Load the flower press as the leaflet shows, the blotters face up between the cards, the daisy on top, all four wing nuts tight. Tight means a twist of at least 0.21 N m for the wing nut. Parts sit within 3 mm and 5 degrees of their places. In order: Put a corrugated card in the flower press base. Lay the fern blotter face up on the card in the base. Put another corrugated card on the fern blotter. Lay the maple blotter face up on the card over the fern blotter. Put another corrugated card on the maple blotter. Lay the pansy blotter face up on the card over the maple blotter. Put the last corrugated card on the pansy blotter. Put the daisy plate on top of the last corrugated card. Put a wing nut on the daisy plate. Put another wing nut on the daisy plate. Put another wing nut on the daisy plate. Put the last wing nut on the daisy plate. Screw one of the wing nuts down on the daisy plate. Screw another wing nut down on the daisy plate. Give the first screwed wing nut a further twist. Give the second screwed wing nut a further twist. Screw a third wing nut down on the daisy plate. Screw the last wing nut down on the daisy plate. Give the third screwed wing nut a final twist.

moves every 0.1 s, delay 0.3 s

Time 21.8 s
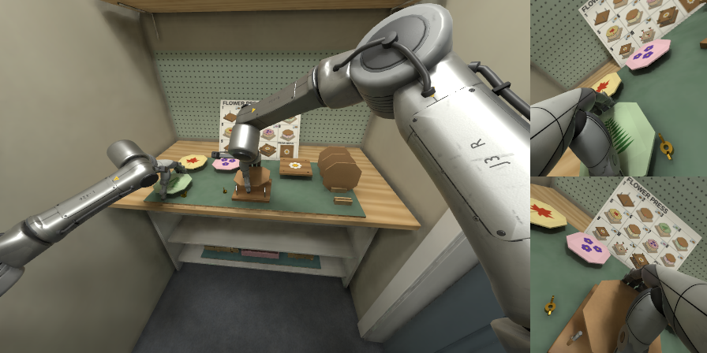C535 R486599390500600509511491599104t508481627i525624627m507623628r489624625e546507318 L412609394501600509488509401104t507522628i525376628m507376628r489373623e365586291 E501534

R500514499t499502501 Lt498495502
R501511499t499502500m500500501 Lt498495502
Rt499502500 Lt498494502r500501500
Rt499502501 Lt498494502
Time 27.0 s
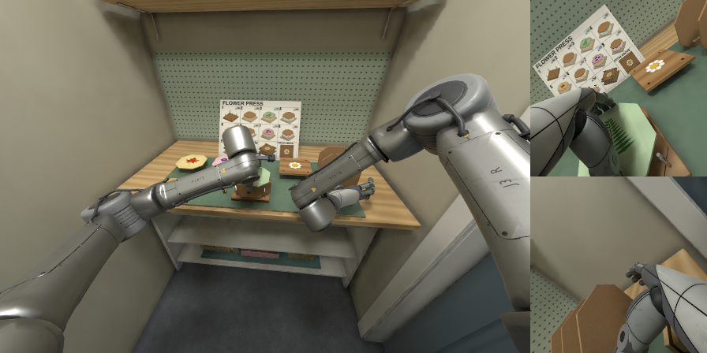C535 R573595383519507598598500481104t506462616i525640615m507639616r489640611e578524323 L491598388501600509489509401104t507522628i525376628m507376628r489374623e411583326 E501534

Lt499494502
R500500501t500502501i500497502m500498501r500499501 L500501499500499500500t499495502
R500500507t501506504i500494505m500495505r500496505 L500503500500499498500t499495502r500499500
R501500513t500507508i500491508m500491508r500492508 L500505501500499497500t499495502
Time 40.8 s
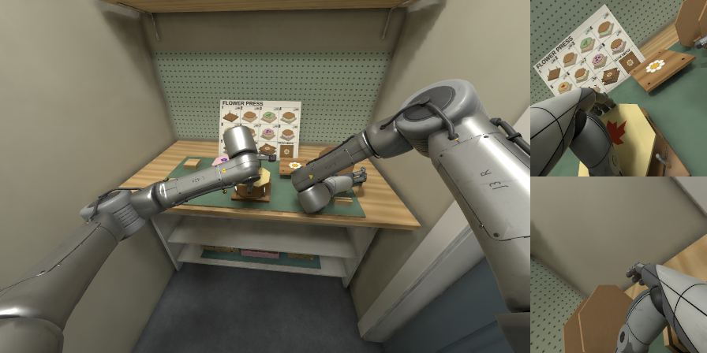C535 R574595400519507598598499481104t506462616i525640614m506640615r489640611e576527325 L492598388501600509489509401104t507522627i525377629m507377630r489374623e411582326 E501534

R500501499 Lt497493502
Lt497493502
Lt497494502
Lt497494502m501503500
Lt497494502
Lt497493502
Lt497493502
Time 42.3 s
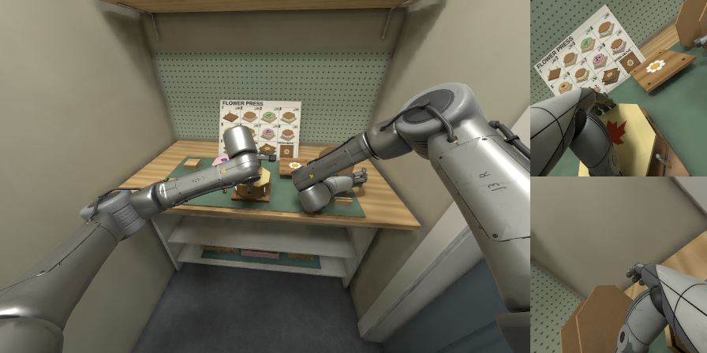C535 R575595402519507598598500481104t506463616i525638616m506638617r489639613e576528325 L492598388502599510490510401104t507522627i525377629m507377629r489374623e410583326 E501534

R501500504t501504502i500493505m500494504r500495504 L501514499501500500500t497494502
Rt500501500i500499500m500500499r499495503 L500514499t496494502
Rt499504502i500497500m500499499 L500513500t496495502
Rt499504502i500498500 L500509500t496494502
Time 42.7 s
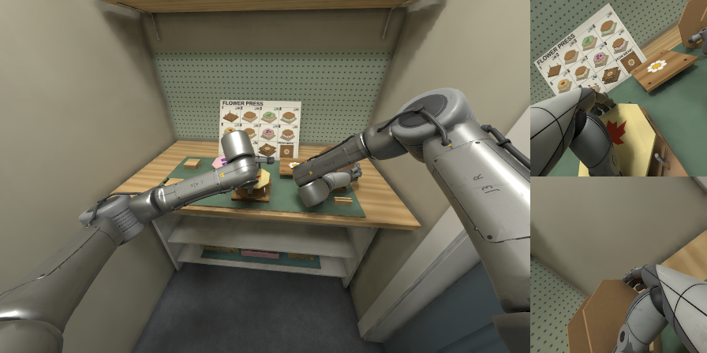C535 R575595407518506598598500482104t506471624i525627626m506627626r489626624e575529325 L492601389505599511491511401104t507521627i525377628m507377629r489374623e410586325 E501534

Rt499504502i500496502m500498501r500499500 L500504499t497493502i500504502
Rt499504501 Lt497492502
Rt498503501i500496502 Lt497493502
Rt498503501r501499500 Lt496494502
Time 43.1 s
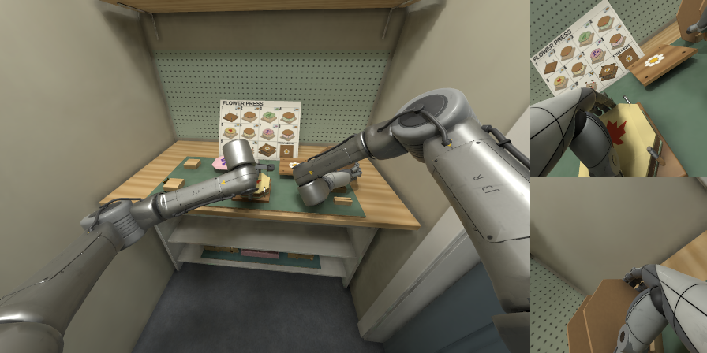C535 R576595408518506598598500482104t507474626i525625626m506626626r488624625e575529325 L492606389505599511491512401104t507522627i525377629m507377629r489374623e410588324 E501534

Rt498503501i500495502m500499501 Lt497496501
Rt498503501 Lt497496501i500503501
Rt498503501i500496502 Lt498498500i500501500m500501500
Rt498503501 L500500499t500500501i500499500m500499500
R499501498502500500500t498503501 L500499499t500501500r500499499
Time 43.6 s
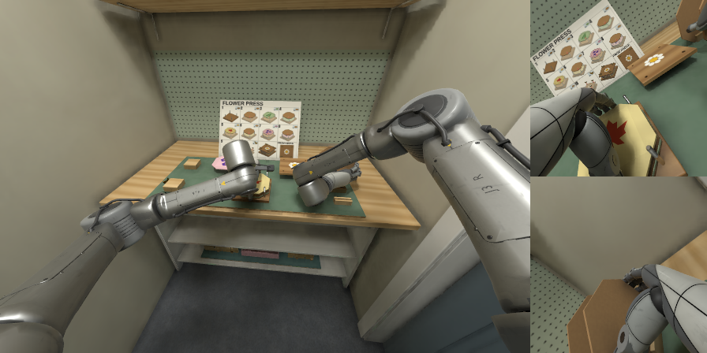C535 R576595408518506598598500482104t507476627i525624627m506624628r489624624e575529325 L492606389505599511491512401104t507522627i525377629m507377630r489374623e410588324 E501534

R499501496503500500500t498503501m500499500 L500499498i500499499m500499499
R499499495503500500500t498503501 L500499498t500501500m500499499r500498499
R500496496t497503501 L500499499t500502499i500499498m500498498r500498499
R500489497502500500500t497503501 L500499499t499505497i500495496m500495496r500495496
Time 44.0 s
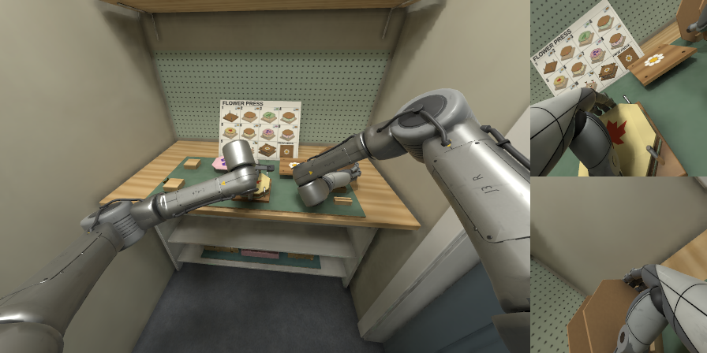C535 R575595407519504598598500481104t507476627i525624628m506623628r489624624e575530326 L492606389505599511491512401104t507524627i525375628m507376629r489373622e409588324 E501534

R500481498t497503501e499485496 Lt499509491i500490492m500491492r500492493
R497475497499499498500t497503501 L500495498t499512489i499488490m499489490r500493493
R491475494496496497500t497503501 L499487498t499515489i499490491m499490491r500490491e498490503
R485479491493494495500t497503501 L492478501r500493494
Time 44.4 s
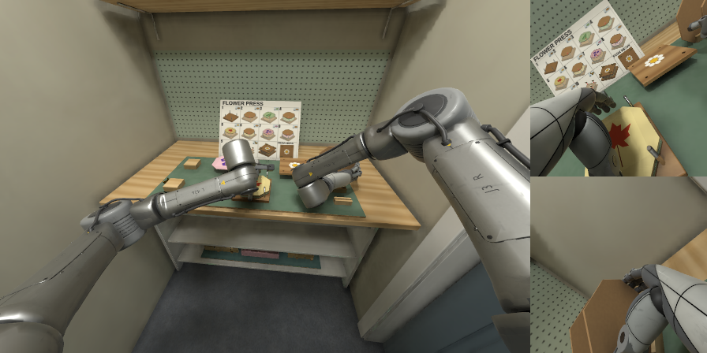C535 R575591406518501598598500482104t507475627i525623628m506623628r489623625e575526325 L492605388505599511491512401104t507525626i525372625m507372626r489370620e409588324 E501534

R479483488490492492500t497503501m501499501r500499501 L481471507t498523486r500496497
R475486486489490491500t497503501 L469470515499501501500t498521488m500499499r500500501
R473488486489489491500t497503501 L460475523t499515489
R473490487488489490500t497504501r500498501 L455483531
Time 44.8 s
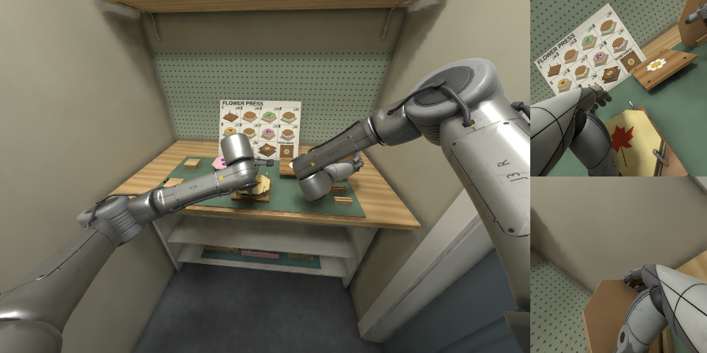C535 R570581403512509599599493489104t507475627i525623628m506623628r489623624e574515320 L489598389505599511491512401104t508519627i525361615m507361616r489359610e407582325 E501534

R472492488488489490500t497504501 L454491539500500501500
R472493488488489491500t497504501r500497501 L457498544500501501500
R473494488488489491500t497504501 L459503547500501501500e498489501
R473495489488489491500t498503501m500499500 L460505548501500501500e504487505
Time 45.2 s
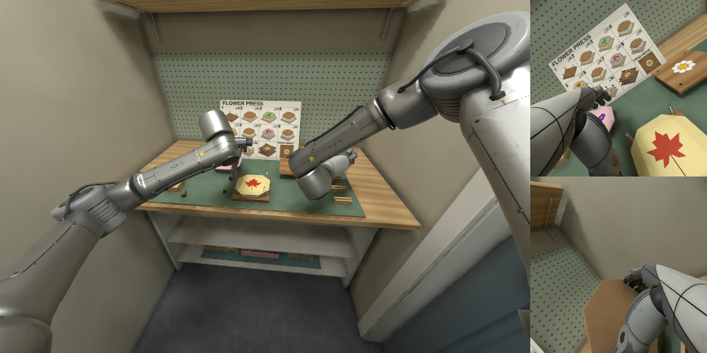C535 R558577398498526597597479507104t507475626i525623628m507623629r489623625e571504316 L472588401504599510490510401104t506539615i525360615m506360615r489360611e400575324 E501534

R472496490488489491500t498503501 L461506549
R472497491488489490500t498504501e490482488 L466507543501500501500
R472499492488489490500t498504501e489484489 L474505533
R472500492488488491500t498504501e490486490 L484503521
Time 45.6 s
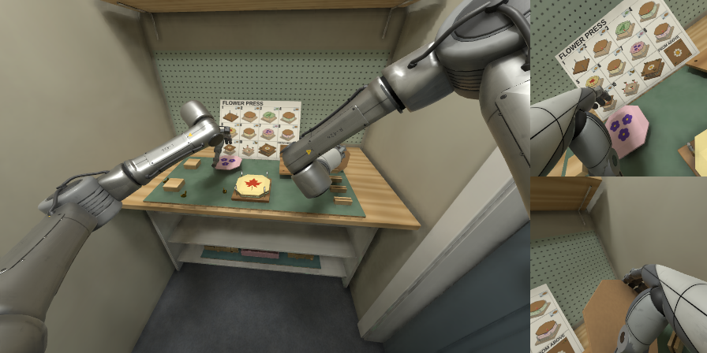C535 R545575393488544589591469528104t507475626i525623628m507622629r489622625e568496311 L454589422502600508488508401104t506539615i525360615m506360615r489360612e402569325 E501534

R472501493488488491500t498503501i499496502m499499501 L492502510
R472503494488489491500t498503501m499498501
R472504495488489491500t498504501m500498501
R472505496488489490500t498504501
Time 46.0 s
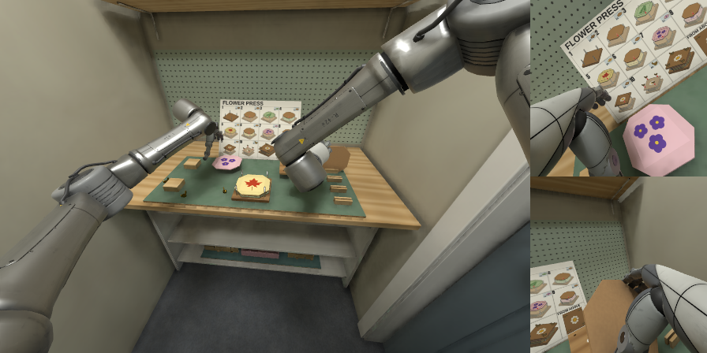C535 R532576390481562577579464549104t507476627i525623628m507622629r489622625e563489306 L444591435502600508488508401104t506539615i525360615m506360615r489360612e407566328 E501534

R472506497488489491500t497504501
R472507497488489491500t497503501r500498501
R473509498488488491500t497503501i500496501
R473510499488488491500t497503501
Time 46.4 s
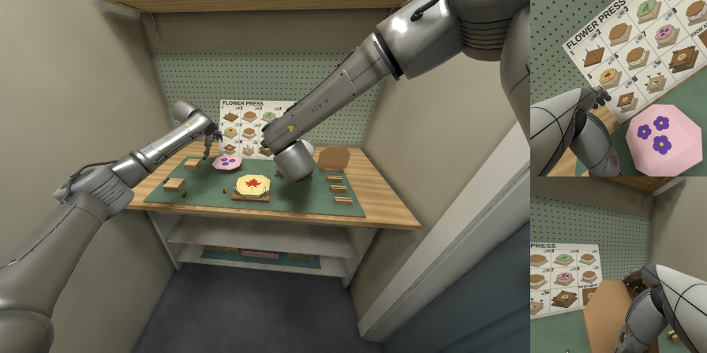C535 R519578388480577561565464567104t507477627i525623628m506622629r489622626e558487305 L444591436502600509488509401104t506539615i525360615m506360615r489360612e406567328 E501534

R473511500488489491500t497504501m500499500
R472512501488489491500t497504501r500498501e487509507
R473512502488488491500t497504501e488512509
R473513503488488491500t497503501i500497502r500497501
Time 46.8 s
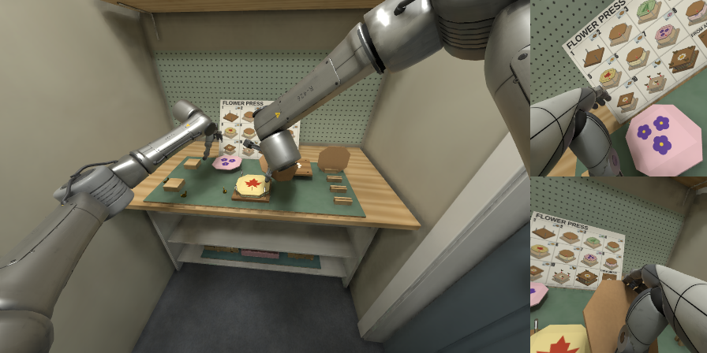C535 R507583387483589542547470583104t507476626i525622628m506621630r489622626e553489306 L444591436502600509488509401104t506539615i525360615m506360615r489360612e406567328 E501534

R474515504488489491500t497503501
R476516504488489491500t497503501
R477517504489490492500t497504501
R482517503492492494500t497504501r500498501
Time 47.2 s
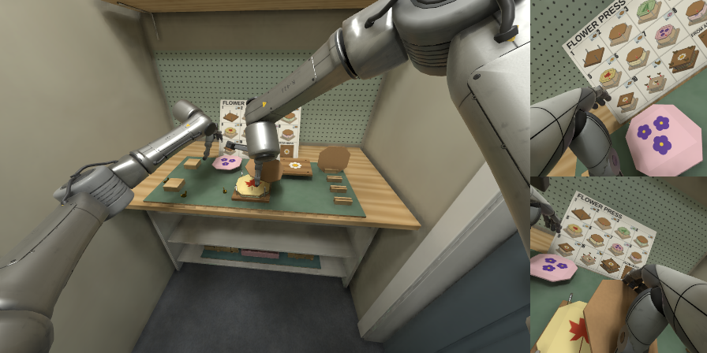C535 R495589388491597522528481594104t507477626i525623628m506622629r489622626e548495311 L444591436502600509488509401104t506539615i525360615m506360615r489360612e406567328 E501534

R489515501495495496500t497504501
R496511500498497498500t497503501
R499506500500499500500t497503501r500497501
Rt497503501
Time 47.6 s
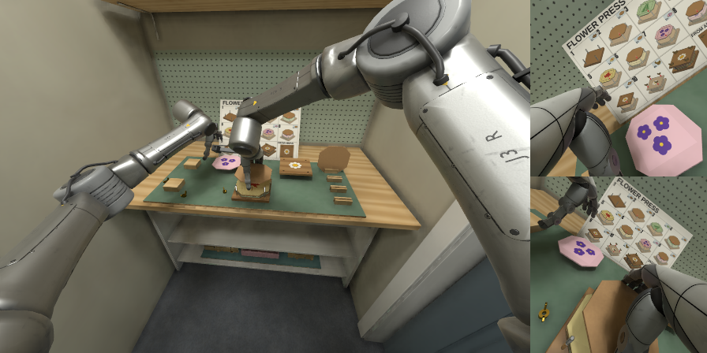C535 R486596389500600506514494599104t507477627i525623629m506622629r489622626e544505317 L444591436502600509488509401104t506539615i525360615m506360615r489360612e406567328 E501534

Rt497504501
Rt497504501i500497501
Rt497504501
Rt496503501
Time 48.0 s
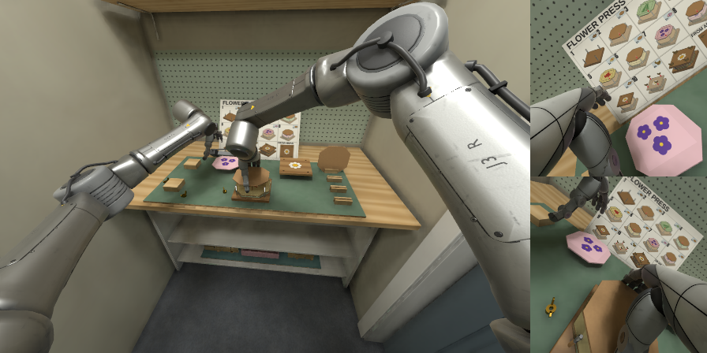C535 R486598389501600505513494599104t507477627i525623629m506622629r489622626e544506317 L444591436502600509488509401104t506539615i525360615m506360615r489360612e406567328 E501534

R502501499501500500500t496503501
R503502499503500499500t496503501
R502504499t497504501
R501506498502500499500t497504501
R501510498t496504501
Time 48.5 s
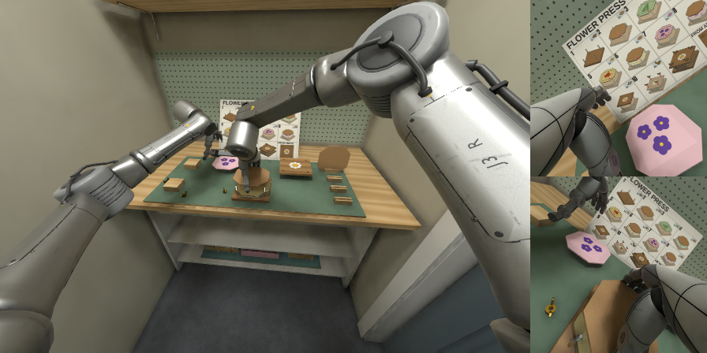C535 R486598390501600507513493599104t507476626i525623629m506622629r489622626e544506317 L444591436502600509488509401104t506539615i525360615m506360615r489360612e406567328 E501534

R501514499t496504501
R501515499t496504501
R500513499t496504501
R500509499t496504501
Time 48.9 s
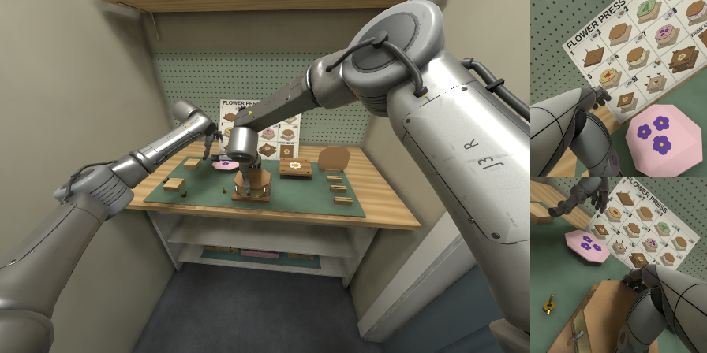C535 R486601389503600509513491599104t507477627i525623629m506622629r489622626e542507317 L444591436502600509488509401104t506539615i525360615m506360615r489360612e406567328 E501534

Rt496504501
Rt496504501m500498501
Rt496504501
Rt496503501
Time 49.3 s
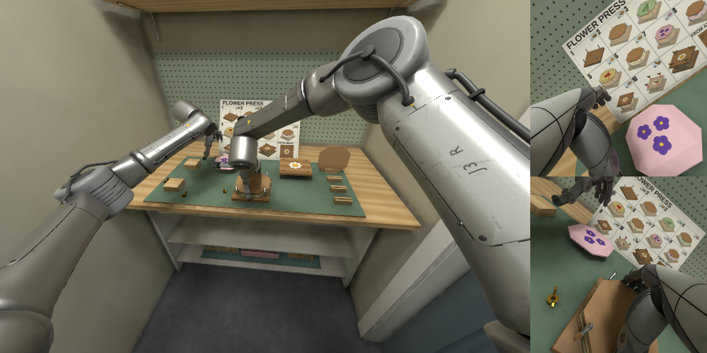C535 R486606390503600509512491599104t507477627i525623629m506622629r489622626e541509318 L444591436502600509488509401104t506539615i525360615m506360615r489360612e407567328 E501534

Rt496503501
Rt498502500i500499500m500499500r500499501 L504503499
Rt500501500i500501500m500500499r500501500 L511508498
R501499499t500499500m500501500 L521517497
Ri500501500m500501500r500501499 L532526496501500501500
R500499498t500498500i500500499m500501499r500501499 L532526496
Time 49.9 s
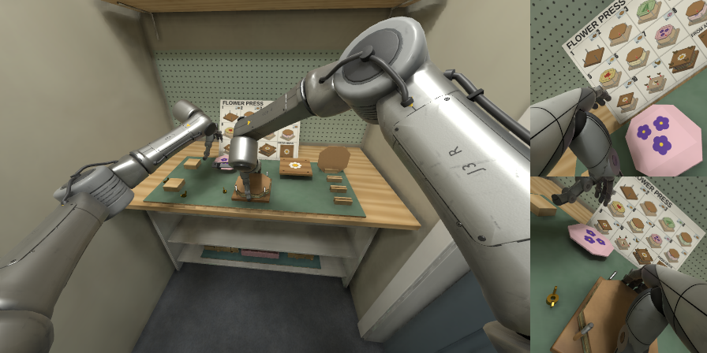C535 R486606390503600509513491599104t507477626i525623628m506622630r489622626e541509318 L445592436502600509488509401104t506539615i525360615m506360615r489360612e407568328 E501534

R500499498t500498499i500501498m500501498r500501498 L524519497
Rt499495497i500505495m500505496r500505496 L513510497
Rt500492490i500511490m500511492r500507494 L504505498
R501495498t499490490i500512490m500510492r500510492
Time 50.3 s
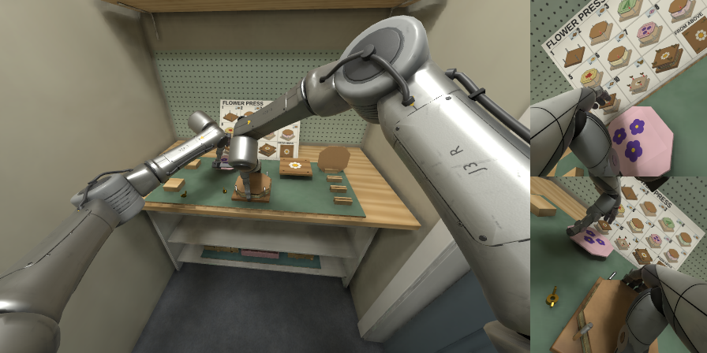C535 R486606389503600509513491599104t507474626i525625627m506623629r489624625e541509318 L457602434501600510488510401104t506539615i525360615m507360615r489360612e412574328 E501534

R502487498t499492492i500510492m500510491r500512490
R509478497503503503500m500507494r500508493
R521473495507507506500t500497498r500506495e511472485
R534473494512511510500e515466480
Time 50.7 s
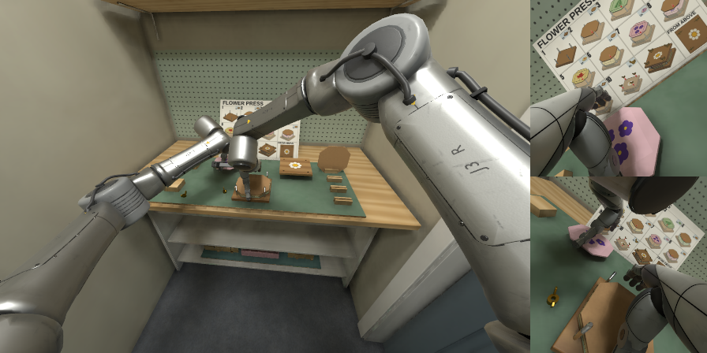C535 R487604389503600509513490599104t506466618i525636617m507634620r489632618e542507317 L459604434501600510488510401104t506539615i525360615m506360615r489360612e413575328 E501534

R545476493516515513500e527473484
R551481495517517514500e531482489 L501500499
R553486499518518515500
R552491502519519515500
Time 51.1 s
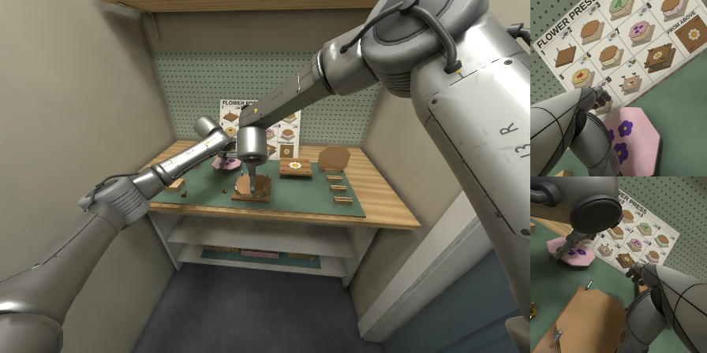C535 R497592388493597523526479594104t506462615i525639615m507639616r489640611e550494310 L459604434501600510488510401104t506539615i525360615m506360615r489360612e413575329 E501534

R551496505519519515500
R550501509519518515500
R549504512519518515500
R548506515519519515500
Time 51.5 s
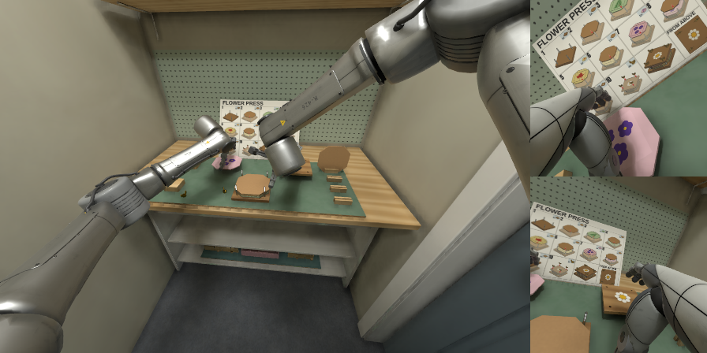C535 R519586389483583552556465575104t506462615i525639615m507639616r489640611e562492308 L459603434501600510488510401104t506539615i525360615m506360615r489360612e413575329 E501534

R547509517520519515500e513530519
R545511520520519516500e510534520
R544512522520519516500
R543513524520519515500
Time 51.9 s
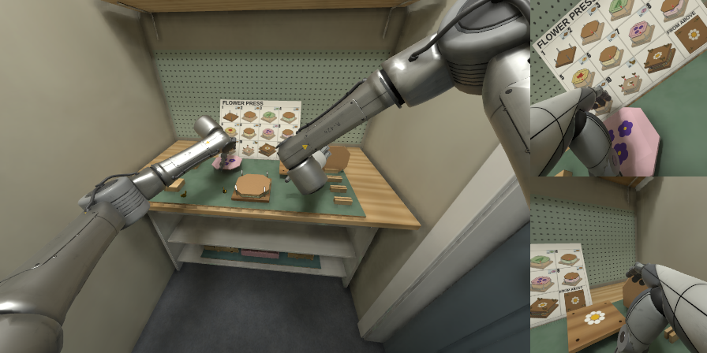C535 R540586395483561578581464546104t506462615i525639615m507639616r489640611e570502314 L459604434501600510488510401104t506539615i525360615m506360615r489360612e413575329 E501534

R541515525519519515500
R539515526519518515500
R537514526519518515500e501543514
R530512522515515512500e494534511
